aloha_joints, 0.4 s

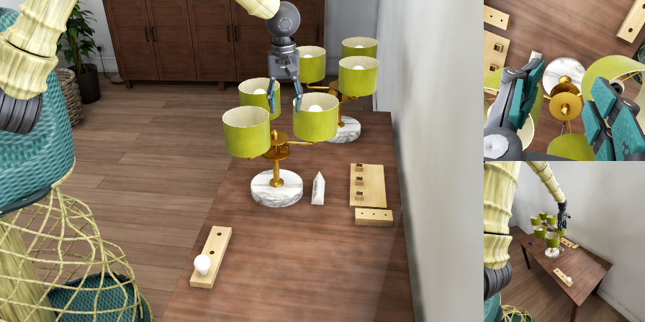R joints 146 2 -18 101 11 -47 100, 735 -391 394, 0 0 -100, -84 55 0, 56. Torso joints 688. Base. Camera 144 -1369 937, 35 77 -53, 89 -46 -7
[2.551, 0.028, -0.306, 1.760, 0.197, -0.814, 1.745, 0.50, 0.688, 0.000, 0.000, 0.000]

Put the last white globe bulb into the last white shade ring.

[2.670, 0.171, -0.253, 1.915, -0.061, -0.731, 1.323, 0.50, 0.689, 0.000, 0.000, 0.000]
